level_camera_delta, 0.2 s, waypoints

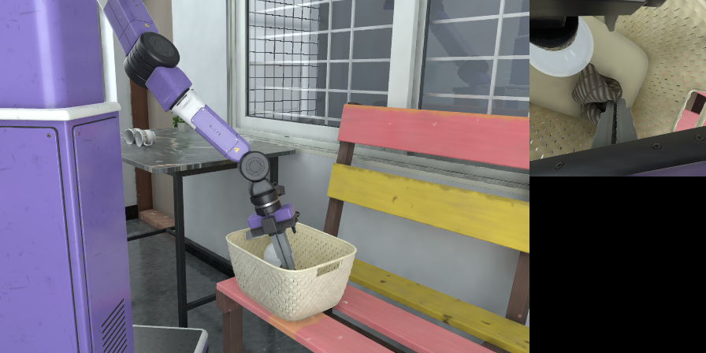R 62 459 1016, 34 94 -8, 91 -35 -21, 2. Camera 1005, 0 23 97, 100 -1 0

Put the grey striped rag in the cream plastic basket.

R500502499500500500498
